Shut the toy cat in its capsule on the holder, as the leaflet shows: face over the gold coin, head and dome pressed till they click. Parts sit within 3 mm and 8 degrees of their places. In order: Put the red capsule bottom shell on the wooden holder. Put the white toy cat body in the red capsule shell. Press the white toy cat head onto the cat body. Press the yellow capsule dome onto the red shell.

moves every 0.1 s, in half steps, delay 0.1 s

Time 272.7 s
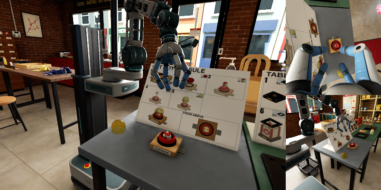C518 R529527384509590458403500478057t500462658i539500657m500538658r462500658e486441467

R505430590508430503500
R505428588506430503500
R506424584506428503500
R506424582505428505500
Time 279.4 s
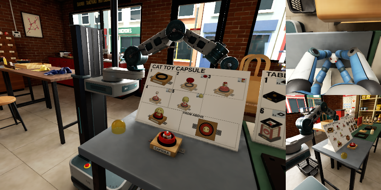C518 R598576415500600500524500403023t500480658i521500657m500522658r479500657e543475444

R499452504498494498500
R499422510495490493500
R500400514494488489500
R498380516492488483500
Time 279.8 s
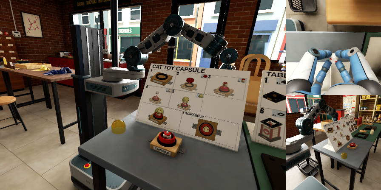C518 R599564416504600498529497404023t500480658i521500657m500522658r479500657e540469446

R496370516489488478500t500508496i489500495m500487494r512500495
R490364511487490476500t500509496i488500494m500485493r514500494
R489364508485490476500t500510496i487500494
R484368502483490475500
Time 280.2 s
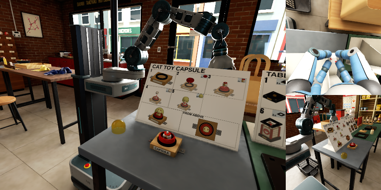C518 R598537418521597490535483408023t500480657i521500657m500522658r479500657e525453454

R477370495483488477500
R461378478483490481500
R443390463482490483500
R421420446481490489500
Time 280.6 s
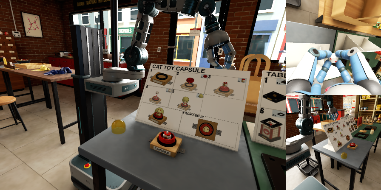C518 R592510416537591480538466414023t500480658i521500657m500522658r479500657e507443462

R405450431482492497500
R399482420485492506500
R397504416488492512500
R397520416493494517500
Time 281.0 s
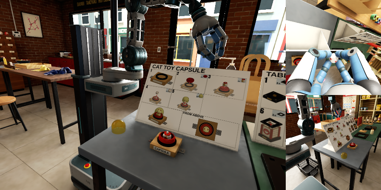C518 R572501401540587472543455422023t500480658i521500657m500522658r479500657e491441464

R401532419499494522500
R405542419504492527500
R409552418508490527500
R415564421512490528500
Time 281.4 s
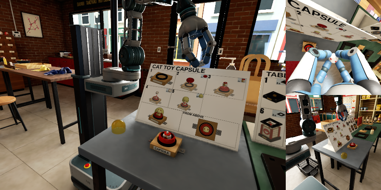C518 R551508384527593474554463425023t500480658i521500657m500522658r479500657e487441458

R420576427516490529500
R429590435518490527500
R436600440519490523500
R445610447519490519500
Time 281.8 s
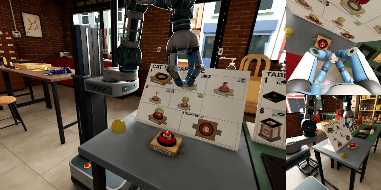C518 R535525369510599487566484427023t500480658i521500657m500522658r479500657e491444440

R456618457516490515500
R468616471511490510500
R479606481507490505500
R489582490504492503500
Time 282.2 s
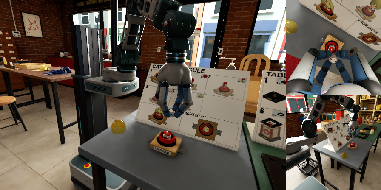C518 R525550361501600499572499431023t500480658i521500657m500522658r479500657e495452421

R495558495
R498528500498498500500
hold
R500500500t500508496i490501495m499487494r512501494
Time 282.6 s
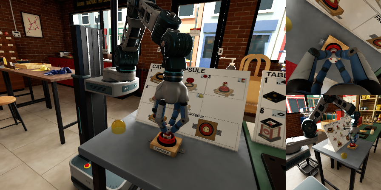C518 R524560360500600500574500433023t500480658i521500657m500522658r479500657e497457415

Rt500507497i492501497m499489496r510501496
Ri492501496m499489495r510501496
R502500500i492501496m499489495r510501496
R502504500i491501496m499489495
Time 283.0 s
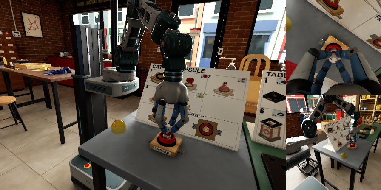C518 R524560360500600500574500433023t500480658i521500657m500522658r479500658e497457415

R502508500
R500510500
R500508502
R500508502i491501496m499489495r510501495
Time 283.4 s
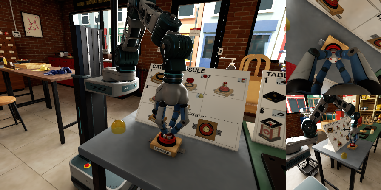C518 R525562360500600500574499433023t500480658i521500657m500522658r479500658e497457415

R500508500i492501496m499489495r510501495
R500510500i491501496m499488495r511501495
R500510500t500508496i489501495m499487494r512501494
R500512500t500509496i488501495m499486494r513501494
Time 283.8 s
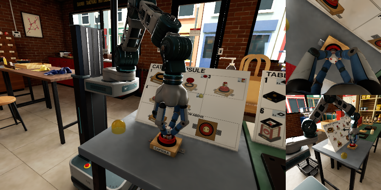C518 R525563360501600500574499433023t500480658i521500657m500522658r479500657e498458414

R500512500i487501494m499485493r514501493
R500514500i487501494m499485493r514501494
R500512502i488501494m499485493r514501494
R500516502502502502500i488501494m499486493r514501494
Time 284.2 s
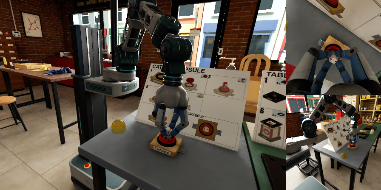C518 R525563360501600499574499433023t500480657i521500657m500521657r479500657e498458414

R500518500i488501495m499486494r514501494
R500500500500500500500
R500500500
hold
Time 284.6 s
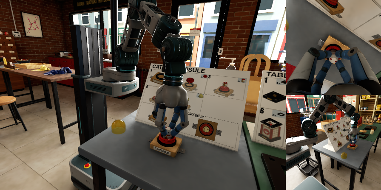C518 R525563360500600499574499433023t500480657i521500657m500522657r479500657e498458414

hold
hold
hold
R500500500
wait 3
Rt500507497i490500496m500488495r511500495
R500502500t500502499i497500499m500496499r504500499
Rt500499500i501500500m500501500r499500500
R500502500502500500500t500497500i503500500m500503500r497500500
Rt500495500i505500500m500505500r495500500
Rt500482499i518500499m500517499r483500499
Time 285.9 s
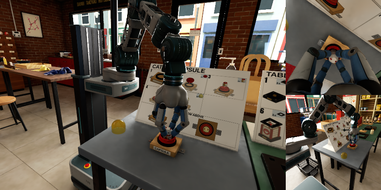C518 R525563360500600500574500433026t500478658i523500657m500523658r477500658e498458414

R500500500t500475499i524500500m500524499r476500499
Rt500480500i520500500m500520500r480500500
Rm500511500
hold
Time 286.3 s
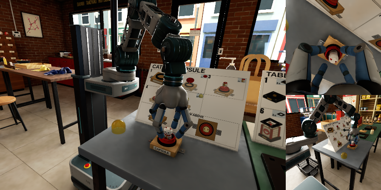C518 R525563360500600500574500433069t500456657i543500657m500543657r457500657e498458414

hold
hold
R500494500
R498476502500506500500
R491458505500510500500
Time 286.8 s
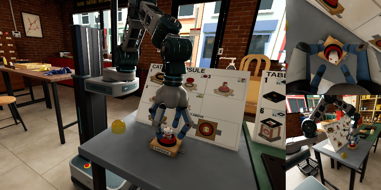C518 R525563360500600500574500433075t500453658i547500657m500547658r453500658e498458414

R463460519500514500500
R430472534500518500500
R402484548502522500500
R387492556502520502500
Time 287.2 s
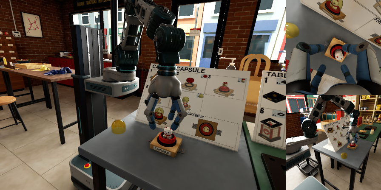C518 R517556364500600500567499426075t500453658i547500657m500547658r453500658e492452420

R380502559502520502500
R380508559502520500500
R391516555502518500500
R408522547502516502500
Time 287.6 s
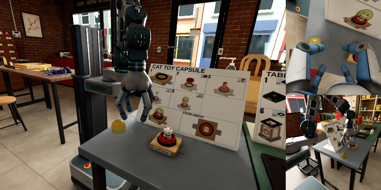C518 R493556376500600500555500417075t500453658i547500657m500547658r453500658e480445430

R436528533502512502500
R461528518502510502500
R483520508
hold
